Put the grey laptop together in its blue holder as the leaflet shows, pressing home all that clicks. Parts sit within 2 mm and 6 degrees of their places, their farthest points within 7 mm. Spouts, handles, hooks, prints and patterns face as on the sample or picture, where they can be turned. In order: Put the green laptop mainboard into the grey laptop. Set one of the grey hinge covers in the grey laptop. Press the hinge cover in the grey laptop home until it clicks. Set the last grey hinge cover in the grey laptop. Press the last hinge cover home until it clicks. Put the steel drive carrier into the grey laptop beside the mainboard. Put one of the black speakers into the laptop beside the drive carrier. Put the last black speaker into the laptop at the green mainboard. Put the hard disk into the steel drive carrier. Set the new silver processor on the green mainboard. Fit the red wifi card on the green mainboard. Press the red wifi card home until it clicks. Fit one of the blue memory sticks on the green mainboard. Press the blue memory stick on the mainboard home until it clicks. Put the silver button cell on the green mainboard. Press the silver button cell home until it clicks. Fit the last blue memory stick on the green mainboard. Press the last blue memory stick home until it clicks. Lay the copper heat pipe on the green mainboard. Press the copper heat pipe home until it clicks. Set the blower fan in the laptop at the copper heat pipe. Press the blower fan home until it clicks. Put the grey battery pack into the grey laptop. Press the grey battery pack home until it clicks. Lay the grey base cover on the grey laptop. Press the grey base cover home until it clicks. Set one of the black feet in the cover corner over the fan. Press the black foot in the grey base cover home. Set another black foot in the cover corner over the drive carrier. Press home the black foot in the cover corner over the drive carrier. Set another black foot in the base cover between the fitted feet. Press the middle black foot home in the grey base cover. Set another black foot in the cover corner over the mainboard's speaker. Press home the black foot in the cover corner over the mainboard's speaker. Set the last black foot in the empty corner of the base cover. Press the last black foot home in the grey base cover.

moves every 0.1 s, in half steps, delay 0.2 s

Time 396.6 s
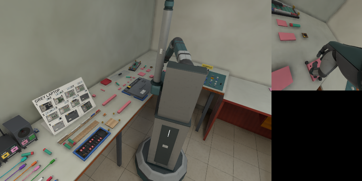C536 R592718675500600499500501600014t518526606i518567608m506544574e596606579

R500500500500500500500
hold
hold
R496522499
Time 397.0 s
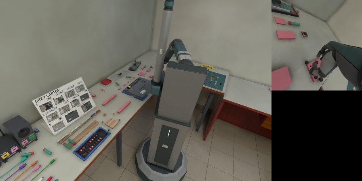C536 R593720675500600500500500600014t518526606i518567608m506544574e596610580

R490542499500498500500
R490548499
R492540501
R496534499
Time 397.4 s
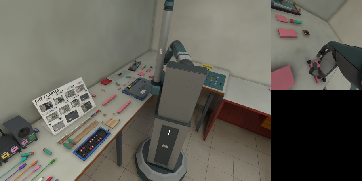C536 R592726675500600499500501600014t518526606i518567608m506544574e596614580

R498528498
R500524500
R500524500
hold
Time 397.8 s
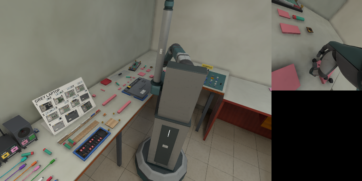C536 R591732675500600499499501600014t518526606i518567608m506544574e595620581

R500506500
hold
hold
R500498500
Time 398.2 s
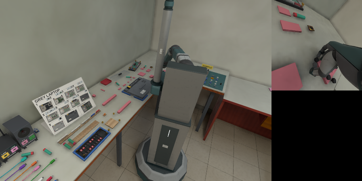C536 R591735675500600499499501600014t518526606i518567608m506544574e595624581

hold
Rt500505500i500495500
hold
Ri500495500
Ri501495500
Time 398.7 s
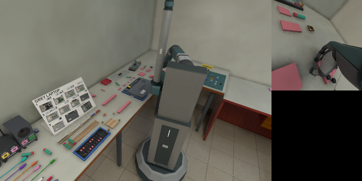C536 R591735675500600499499501600011t518528606i518565608m506544574e595624581

Rt500502500i501495500
Rt500498500i501495500
Rt500499500i500499500
Rt500501499i500499499m500500499
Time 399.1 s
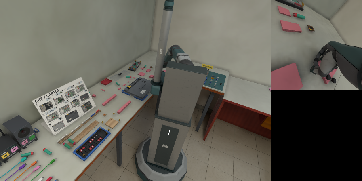C536 R591735675500600499499501600005t518531606i519559608m507544574e595624581

Rt500505498i500498498m500500497
hold
Rt501504499i501496498m500500497
Ri501495498m500500497
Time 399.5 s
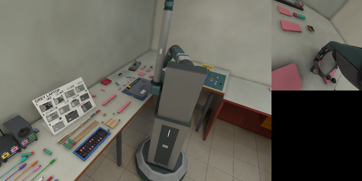C536 R591735675500600499499501600004t518532606i518559608m507544572e595624581

Rm500500497
Rm500500497
Rm500500497
R500494500
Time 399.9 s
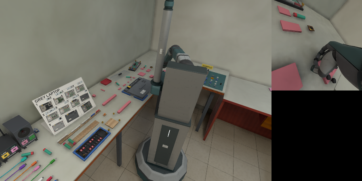C536 R591735675500600499499501600003t518533606i518559608m507544569e595624581

R500486500m500500497
R500466500
R500446498500498500500
R488424489t499502499m500501498
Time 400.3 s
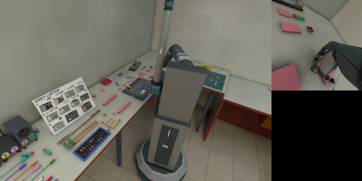C536 R591733675500600499499501600003t519533606i518559608m507544565e595622581

R470414474500494500500
R449424454500490500500
R429452439498488500500
R418478428498486500500
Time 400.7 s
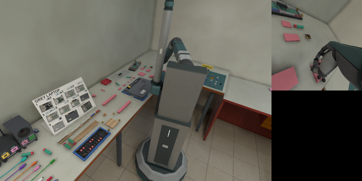C536 R587717672500600500496500600003t518533606i518559608m507545563e594607579

R413492425498484500500
R411498425500484500500
R411500425500482500500
R411502425498482500500
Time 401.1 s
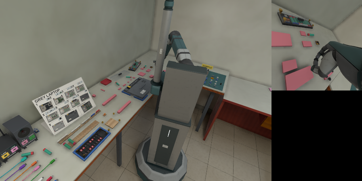C536 R570712657501600500486500599003t518533606i518559608m507545563e586592574

R409500423498482500500
R409500423498482500500
R411504423500480500500
R416516429500480500500
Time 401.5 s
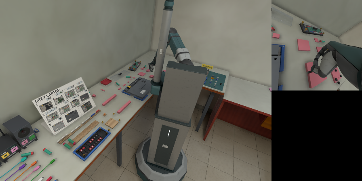C536 R552712641501600500473500596003t518533606i518559608m507545563e577585570

R423536436498482500500
R441548451498488500500
R466548472500492500500
R484536488
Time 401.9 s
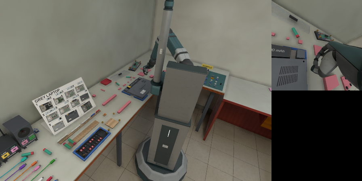C536 R535718627501600500460501592003t518533606i518559608m507545563e567585566

hold
R498504498
hold
hold
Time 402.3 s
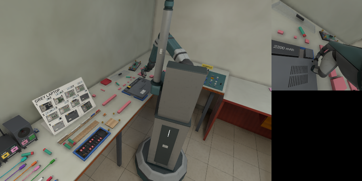C536 R532724624501600500458500591003t518533606i518559608m507545563e563590567

R500508502
R500516502
R500518502
R500516502
R500512500i501494496
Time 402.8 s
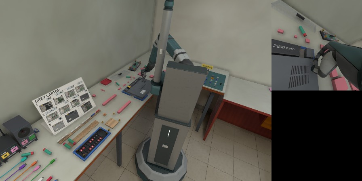C536 R532726625501600500458500591003t518533606i518559608m507545563e563592568

R500512500
hold
hold
hold
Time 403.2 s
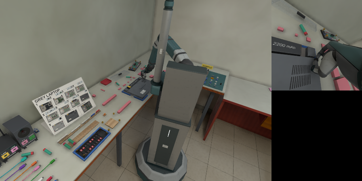C536 R532729625501600500458500591003t518533606i518559608m507545563e562595569

Rt500501500i501497499
Rt500499500i500499500
Rt500497501i500502500
Rt500496500i499504499
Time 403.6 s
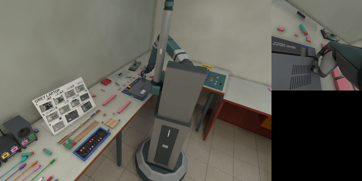C536 R532729625501600500458500591004t518533606i518559608m507545563e562595569

Rt500495500i499507499m500499503
Rm500499506
Rt500499500i500503500
Rm500500506
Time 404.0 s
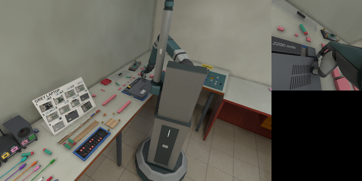C536 R532729625501600500458500591011t518528606i518564607m507544564e562595569

Rm500500506
hold
hold
R500490500
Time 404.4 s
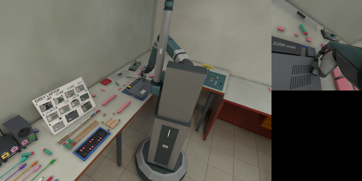C536 R532729625501600500458500591012t518528606i518566608m507543572e562595569

R500480500t500505500i500495500
R500478498
R502484498i500495500
R502486500i501495500
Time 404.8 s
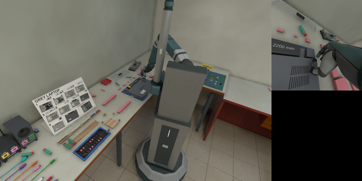C536 R532726625501600500458500591008t518530606i518564608m507544574e562593568

R500490500t500501500i501495500
R500496500t500502500i501495500
R502504500t500503500i500495500
R502510500t500503500i500495500
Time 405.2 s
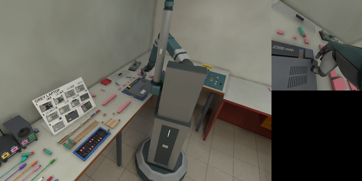C536 R532724625501600500458500591002t518533606i519558608m507544574e563590567

R500512500t500503500i501495500
R500516500t500503500
R500520500t500503500i500498500
R500522500t500504500
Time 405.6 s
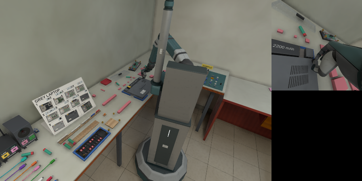C536 R533726625501600500458500591000t518537607i519552608m507544574e563592568

R502526498t500504500
R502534498498502500500
R502540498
R502540498
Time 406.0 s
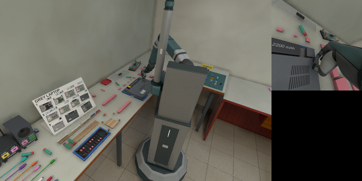C536 R532727625500600501458499591000t517539605i520550606m507544574e562594568

R502540498t500502502
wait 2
R502512500497498496500t500487503i497519503
R502482502t501485504i497522503
R514446510498502498500t501483504i497524502
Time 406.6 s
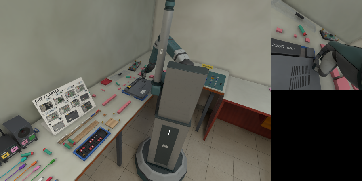C536 R532728625499600501459499591000t517539604i520550605m507544574e562595569

R532416516500506500500t500492500i499508500
R561428530500512500500t500500499i500498500
R583460547500518500500t500503499i501494500
R594486556500520500500
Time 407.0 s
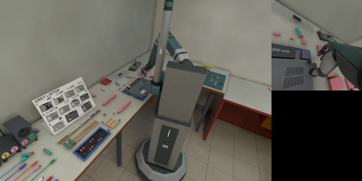C536 R535718627500600500460500592020t518523608i517574608m507544574e565586566

R600496557500520500500
R602500557500520500500i500499500
R601500557500520500500
R600500555500520500500
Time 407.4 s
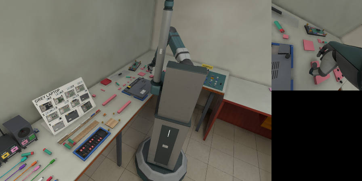C536 R553713637500600500474500596015t518526607i517568608m507544574e576583568

R603500557500520500500
R602500557500518500500
R602502555500518500500
R602500555502518500500
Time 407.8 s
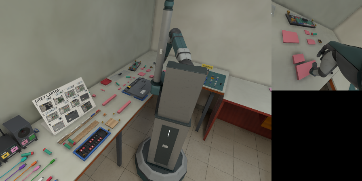C536 R574713649500600499488501599014t518527607i517567608m507544574e587587572

R600502555502516500500
R596510554500516500500
R589518549500514500500
R565528534502510500500
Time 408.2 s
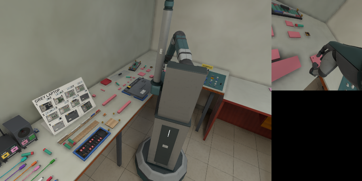C536 R595713661500600499501501600014t518527607i517567608m507544574e597593575

R537532517
R515522506
hold
R502500500500500500500
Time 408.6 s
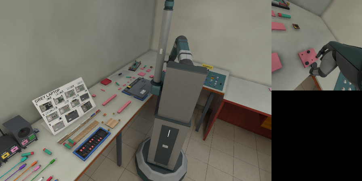C536 R608718669500600499509501600014t518527607i517567608m507544574e603603578

hold
hold
R496522501
R492544501
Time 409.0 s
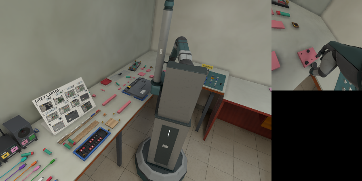C536 R609719669500600500509500600014t518527607i517567608m507544574e604604578

R490552501500498500500
R492544501
R496534499
R498528498
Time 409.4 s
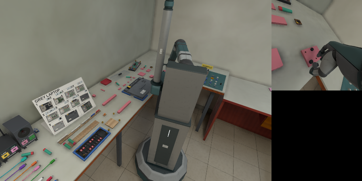C536 R607728669500600499508501600014t518526607i517567608m507544574e603610579

R498526500
R500524500
R500514500
hold
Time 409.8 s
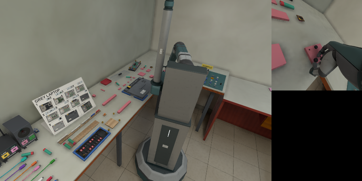C536 R607734669500600499508501600014t518526607i517567608m507544574e603616580

hold
Rt500504500i500496501
hold
Rt500504500i500496501
Rt500503500i501495501
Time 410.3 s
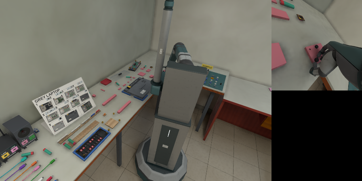C536 R607734669500600500508500600011t518528607i517565607m507544574e603617580

hold
Rt500498500i501495500
Rt500496500i500495500
Rt500500499i500499499
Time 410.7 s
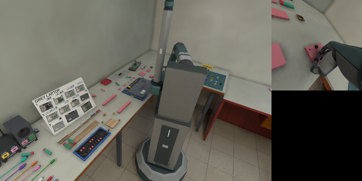C536 R607734669500600500508500600005t518532607i518560608m507544574e603617580

Rt500503498i500498498m500500498
Rt500505498i500497498m500500497
Rm500500497
Rm500500497
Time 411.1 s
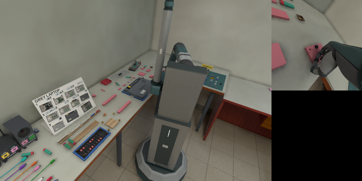C536 R607734670500600500508500600005t518531606i518559607m507544573e603618580

Rm500500497
Rm500500497
Rm500500497
Rm500500497
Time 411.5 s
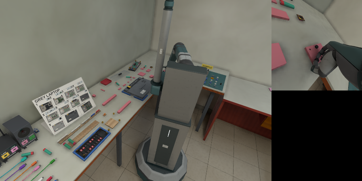C536 R607734669500600500508500600003t518533605i518559607m507544569e603617580

hold
R502498498i501496498m500500497
R502490498
R500472498
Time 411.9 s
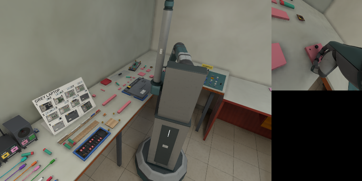C536 R607734669500600500508500600003t518533605i518559607m507544566e603617580

R500450498t500501500i501495498m500501498
R493430491500498500500
R479416479500496500500
R458422461500494500500
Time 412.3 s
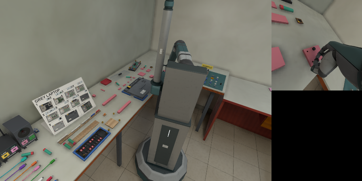C536 R607727669500600500508500600004t518533606i519559608m507544563e603612580

R438444442500492500500
R424472430498488500500
R417490424498486500500
R417498422500486500500
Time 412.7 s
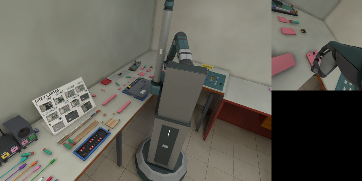C536 R597713659500600501503499600004t518533606i519559608m507545562e599594575

R417500422500486502500
R417500422498484502500
R415500423498484500500
R415500423498482500500
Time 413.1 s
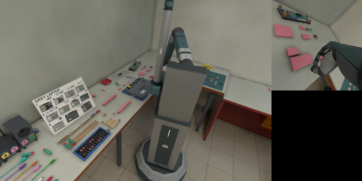C536 R580712643500600501492499600004t518533606i519559608m507545562e591584571

R417502422498482502500
R415500423500482502500
R415500423500480502500t500502499i501494497
R415500421498478500500
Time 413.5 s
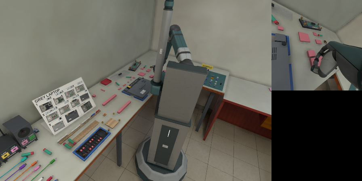C536 R563713627499600500479500598004t518533606i519559608m507545562e581579567

R415502421498478500500
R415500423500478502500
R415500423500478502500
R415500421498476502500
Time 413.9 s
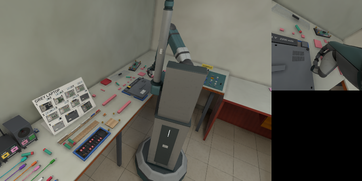C536 R545713610499600500464500593004t518533606i519559608m507545562e571576562

R415500421498476500500
R415500421500474500500
R415500421500474502500
R417500420498474502500
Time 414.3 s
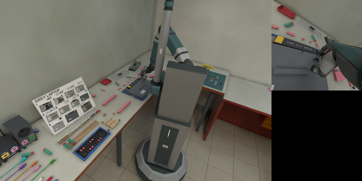C536 R528713594498600500448500585004t518533606i519559608m507545562e559574555

R416500418498474502500
R414500419498474502500
R415504421498474502500
R419516424500474502500
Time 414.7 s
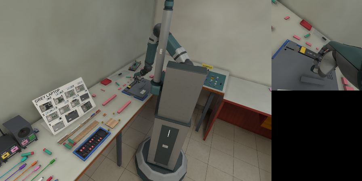C536 R511713578498600499433499574004t518533606i519559608m507545562e548574547

R430536431500478500500
R446548447498484500500
R470548470
R488536487500498502500
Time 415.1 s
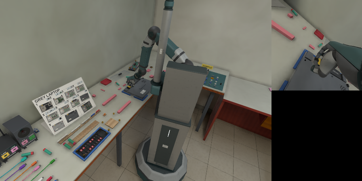C536 R496718563498600499421499561004t518533606i519559608m507545562e538578539

hold
hold
R500498498500500500500
hold
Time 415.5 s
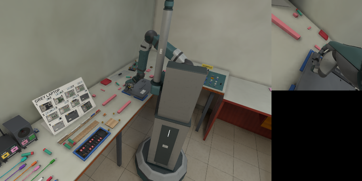C536 R493724561497600498420499560004t518533606i519559608m507545562e533585539

R498504500
R496514501
R496518501
R498516502
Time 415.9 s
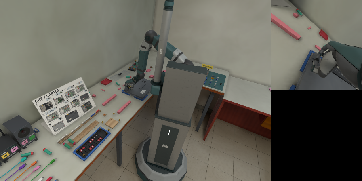C536 R493724560497600498420499560004t518533606i519559608m507545562e532585538

R500514500
R500512500
R500510500
hold
